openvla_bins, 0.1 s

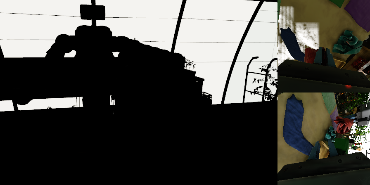R -331 -5 1183, 79 61 -7, 57 -77 -28, 27. L -74 7 1153, 2 99 11, 46 9 -88, 12. Base. Camera 1282, 1 -97 -23

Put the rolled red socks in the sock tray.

121 130 123 122 117 134 74 125 131 122 131 119 130 21 128 128 128
